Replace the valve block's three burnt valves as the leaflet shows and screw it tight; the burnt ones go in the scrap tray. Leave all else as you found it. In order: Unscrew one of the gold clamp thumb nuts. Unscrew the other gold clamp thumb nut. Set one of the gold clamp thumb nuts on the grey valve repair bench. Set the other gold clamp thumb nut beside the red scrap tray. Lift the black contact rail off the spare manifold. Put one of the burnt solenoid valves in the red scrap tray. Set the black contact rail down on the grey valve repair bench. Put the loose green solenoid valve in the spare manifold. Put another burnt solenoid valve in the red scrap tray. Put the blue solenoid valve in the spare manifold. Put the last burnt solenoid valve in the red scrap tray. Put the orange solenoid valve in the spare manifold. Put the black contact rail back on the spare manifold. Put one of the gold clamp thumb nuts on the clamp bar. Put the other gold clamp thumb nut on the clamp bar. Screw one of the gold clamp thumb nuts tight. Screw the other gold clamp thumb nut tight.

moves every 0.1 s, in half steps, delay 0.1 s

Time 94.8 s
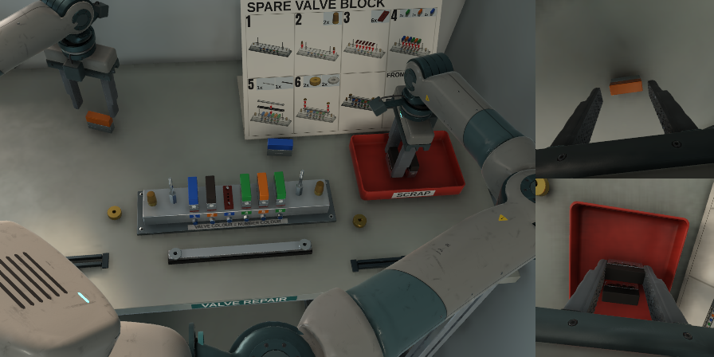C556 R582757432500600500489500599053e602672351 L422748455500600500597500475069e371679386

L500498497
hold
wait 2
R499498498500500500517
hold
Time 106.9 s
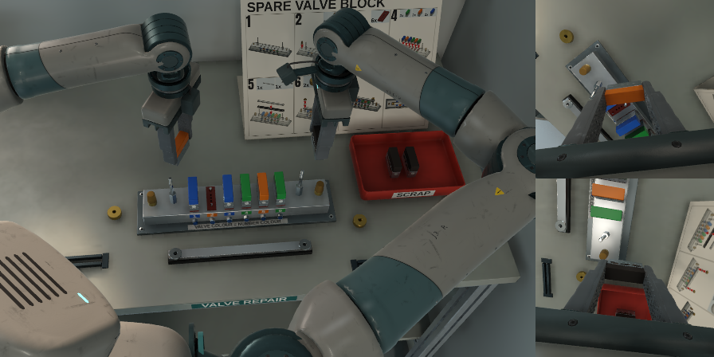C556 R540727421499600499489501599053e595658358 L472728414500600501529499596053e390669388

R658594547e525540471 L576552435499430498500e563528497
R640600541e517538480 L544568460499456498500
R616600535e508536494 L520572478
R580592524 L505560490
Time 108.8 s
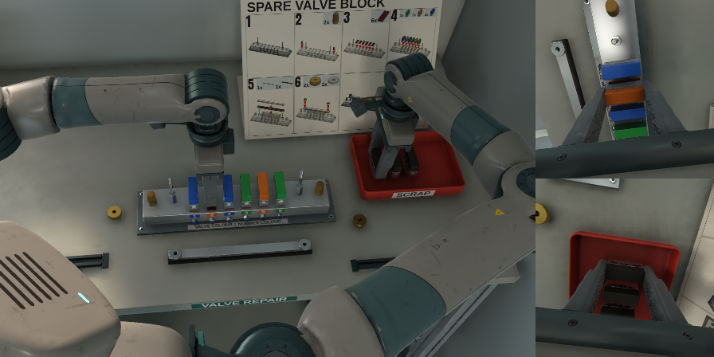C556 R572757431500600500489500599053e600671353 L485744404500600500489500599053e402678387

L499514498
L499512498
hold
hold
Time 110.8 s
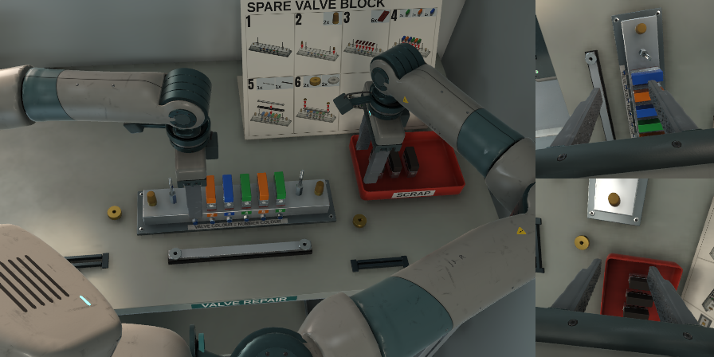C556 R560740417500600500489500599070e605668345 L478733391500600501489499599070e394671388

R396502371 L451572411e457554499
R395516374 L464590433e472566498
R398534377 L478592461e482560497
R410552390 L488576479e492550496
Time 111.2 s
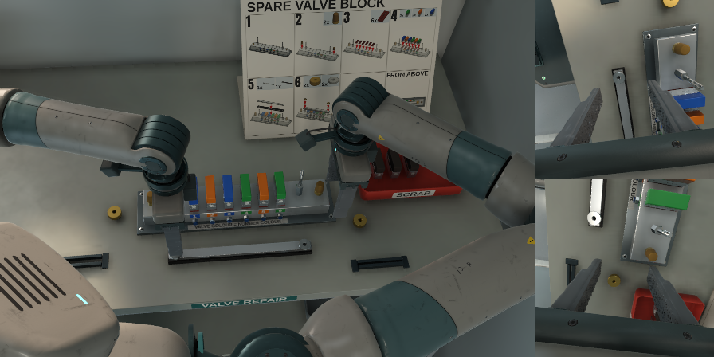C556 R544741397501600501489499599070e607666340 L471744377500600501489499599070e387678387

R426562410 L495556491
R450558435 L498534494
R470544462
R484528482 L499504498
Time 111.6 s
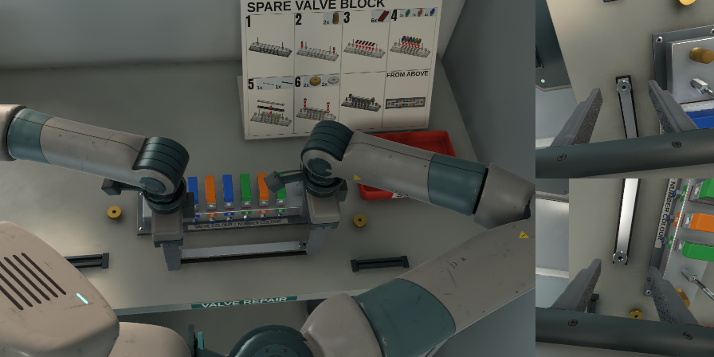C556 R533751383501600500489500599070e606669342 L470753376500600500489500599070e386684387

R494514492
hold
hold
hold
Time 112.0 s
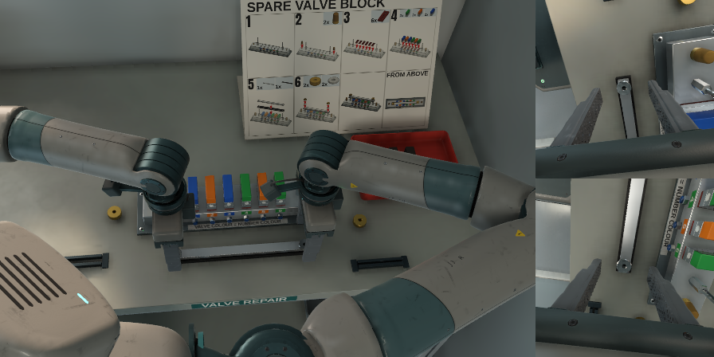C556 R532753382500600500489500599070e606670343 L470753376500600500489500599070e386685387

R499508498500500500466 L499508498502500499466
R499520498 L499520498
R499536498 L499538496
R499544498 L499546496
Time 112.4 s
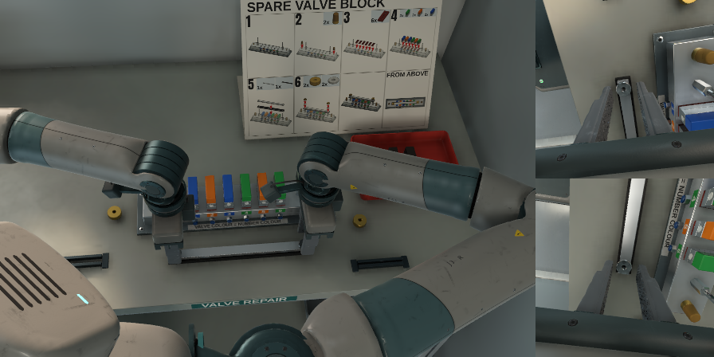C556 R532755382500600500489500599036e606671343 L470755376500600500489500599036e386686387

R499540498 L500542497
R499530498 L500532497
R499516498
R499508496
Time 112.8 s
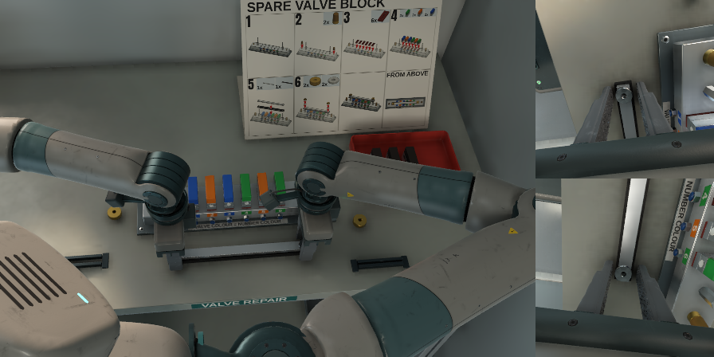C556 R532762382500600500489500599036e605673345 L470762376500600500489500599036e386690386

hold
hold
hold
R499498498502500499482 L499498498500500500482
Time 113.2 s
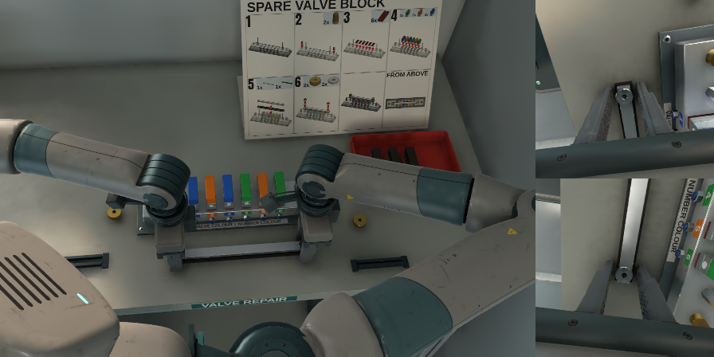C556 R532762382500600500489500599036e605673345 L470762376500600500489500599036e386691386

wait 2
R499498498500500500500
hold
L499498498500500500490
R499494498500500500490 L497494497
R499484498 L497484497
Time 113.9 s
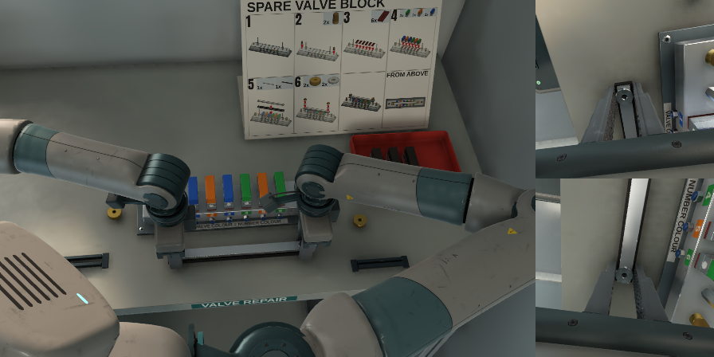C556 R532762382500600500489500599025e605673345 L470762376500600500489500599025e386691386

R498464501 L497464500
R498440504 L497440503
R498418513e499470498 L498420513
R495402525e495462507 L495404525
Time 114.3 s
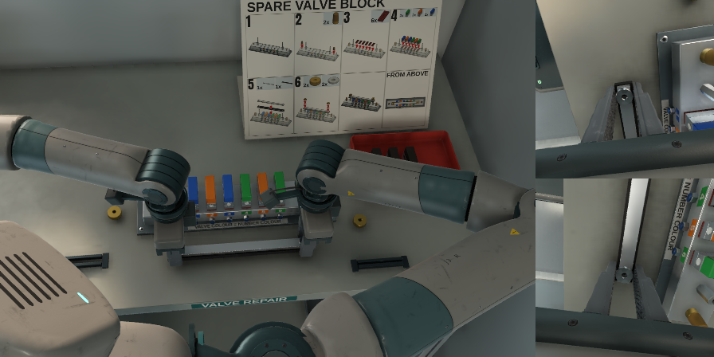C556 R532758383500600500489500599025e605672344 L470758376500600500489500599025e386688387

R494394539e490460516 L492396541
R491388555e482454526 L491390555
R491392563 L489394564
R491398570 L490398569
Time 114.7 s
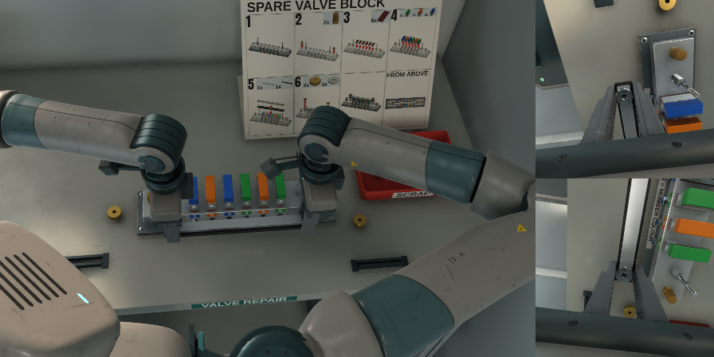C556 R532743388500600500489500599025e604666346 L469742382500600500489500599025e385678387

R490410572 L490412572
R491432570 L490432569
R492464565 L491464563
R494494555 L491494555e500492500
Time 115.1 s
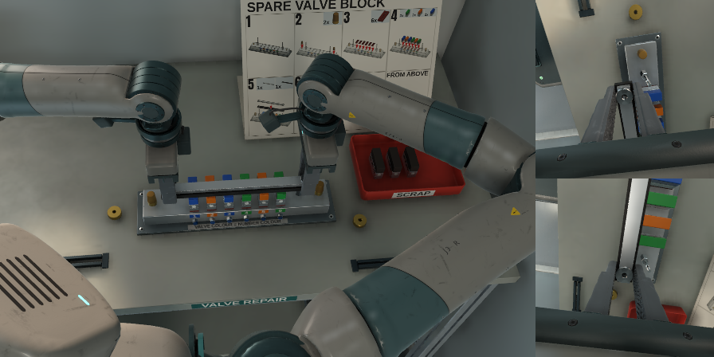C556 R530728400500600499489501599025e600660352 L468728393500600500489500599025e384669387

R495516541 L494516539
R497522524 L497522524
R499520511 L496520511
hold
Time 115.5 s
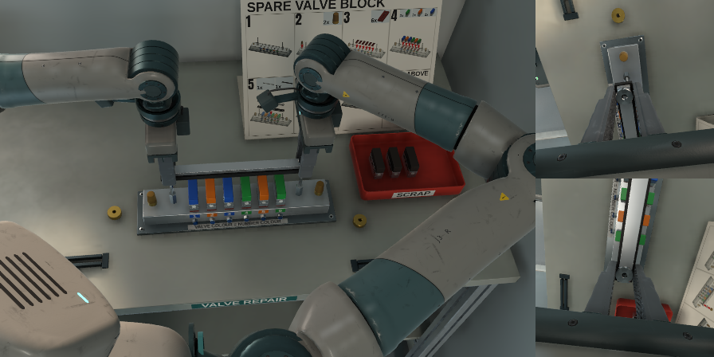C556 R529729408500600499489501599025e597659356 L467728401500600500489500599025e384669387

R499504498
hold
hold
L497498497499500498500
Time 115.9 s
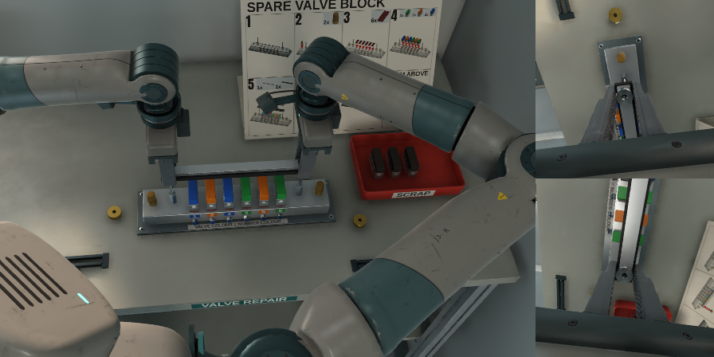C556 R529730408500600500489500599025e597659356 L467730402500600501489499599025e384670387

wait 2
R500500497 L499498496
R500502497 L499500496
R500506497 L499506496
R499512498 L500512497
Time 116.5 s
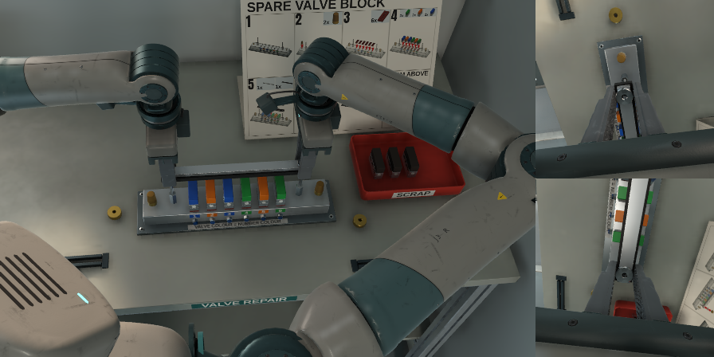C556 R529731408500600499489501599025e597660356 L467730402500600500489500599025e384670387

R499522498 L499520498
R499528498 L499528498
R499532498 L499532498
R499534498 L499532496
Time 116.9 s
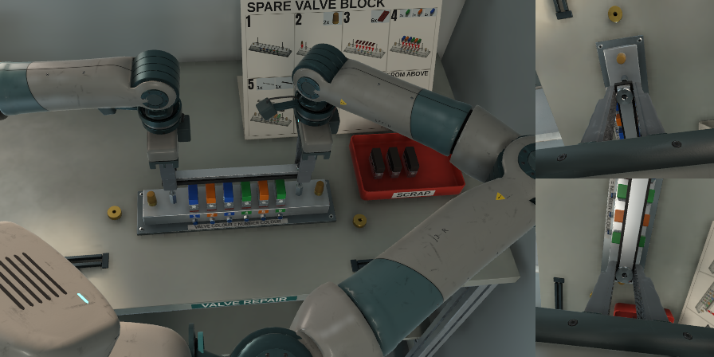C556 R529734408500600499489501599025e597661357 L467734402500600500490500599025e384672387

R499532498 L499530496
R499528498 L499526496
R499520498 L499520498
R499514498503502497500 L499514498
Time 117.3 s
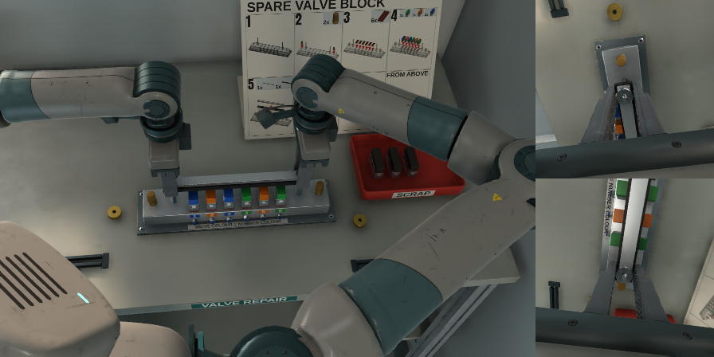C556 R529740408500600499489501599025e597663357 L467740402500600500489500599025e383675387

hold
R499502498
hold
L499496496
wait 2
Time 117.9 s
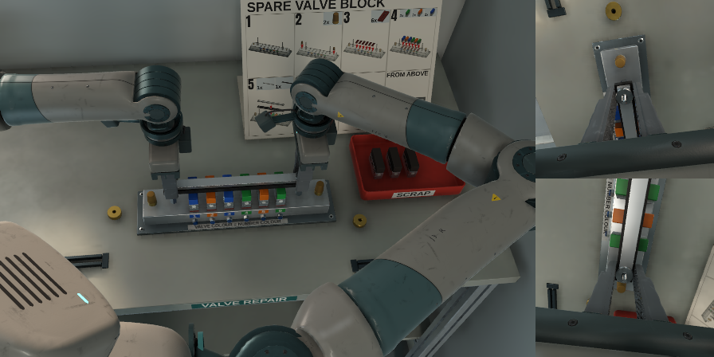C556 R529741408500600500489500599025e597664357 L467741402500600501490499599025e383677387

hold
R499498498502500499516 L499498496499500498516
hold
hold
hold
